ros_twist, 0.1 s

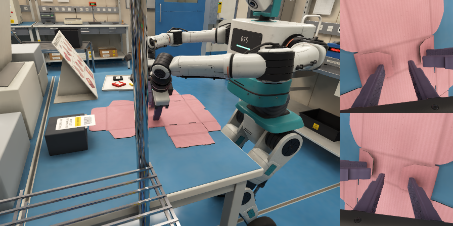R 540 -37 38, 4 54 -84, -5 -84 -54, 50. L 548 61 37, -3 -54 -84, -6 -84 54, 50. Base. Camera 746 837 431, -28 -85 -45, -95 30 3

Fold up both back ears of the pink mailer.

right_twist: {linear: {x: -0.005, y: -0.065, z: 0.123}, angular: {x: -0.38, y: 0.07, z: -0.02}}
right_gripper: {position: 0.050}
left_twist: {linear: {x: 0.010, y: 0.069, z: 0.115}, angular: {x: 0.38, y: 0.03, z: 0.06}}
left_gripper: {position: 0.050}
cmd_vel: {linear: {x: 0.000, y: 0.000}, angular: {z: 0.00}}
